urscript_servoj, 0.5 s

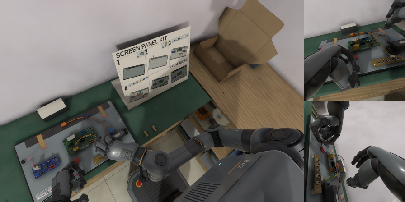R joints 19 12 -76 110 -49 -55 37, 409 189 111, 76 13 -63, 34 75 57, 42, tips 16 18 124, 26 76 124, 6 76 125, -13 41 66. L joints -46 53 13 140 52 -46 38, 366 327 30, 1 -43 -90, -98 -17 6, 8, tips 17 -29 107, 25 -62 109, 6 -45 64, -13 -42 56. Torso joints 618. Base. Camera 280 196 733, 27 -38 -89, -54 -82 18
servoj([0.3262, 0.2127, -1.3238, 1.9178, -0.8589, -0.9534, 0.6475]) # right
rq_move(144) # right
set_thumb([0.016, 0.018, 0.124]) # right
set_index([0.026, 0.076, 0.124]) # right
set_middle([0.006, 0.076, 0.125]) # right
set_ring([-0.013, 0.041, 0.066]) # right
servoj([-0.8023, 0.9270, 0.2239, 2.4509, 0.9110, -0.8056, 0.6566]) # left
rq_move(233) # left
set_thumb([0.017, -0.029, 0.107]) # left
set_index([0.025, -0.062, 0.109]) # left
set_middle([0.006, -0.045, 0.064]) # left
set_ring([-0.013, -0.042, 0.056]) # left
set_torso([0.618])
set_base([0.000, 0.000, 0.0000])

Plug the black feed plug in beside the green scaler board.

servoj([0.3256, 0.2132, -1.3244, 1.9184, -0.8601, -0.9536, 0.6479]) # right
rq_move(145) # right
set_index([0.026, 0.076, 0.125]) # right
servoj([-0.6833, 0.9246, 0.1475, 2.4108, 0.7982, -0.8442, 0.7930]) # left
rq_move(255) # left
set_thumb([0.018, -0.032, 0.106]) # left
set_index([0.025, -0.058, 0.107]) # left
set_middle([0.006, -0.045, 0.065]) # left
set_ring([-0.014, -0.042, 0.057]) # left
